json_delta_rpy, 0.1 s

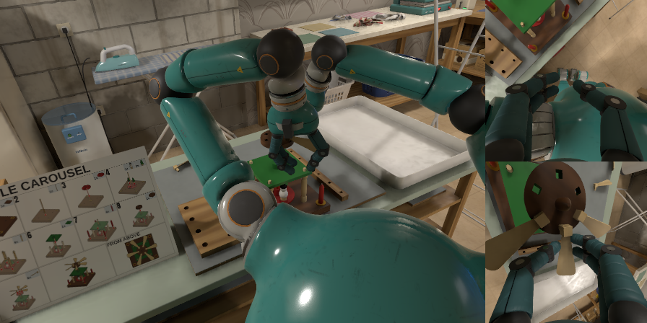R 450 247 263, 28 36 -89, 54 70 46, 15, tips 0 -16 146, 12 14 147, -12 16 147. L 213 170 302, 19 -10 -98, 6 -99 12, 21, tips 0 19 145, 12 -18 146, -12 -19 147. Base. Camera -310 34 671, 74 38 -55, 40 -91 -8

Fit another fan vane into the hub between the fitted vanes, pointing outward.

{"right": {"position": {"x": 0.2, "y": 0.0, "z": -3.0}, "grip": 0.00}, "left": {"grip": 0.17}}
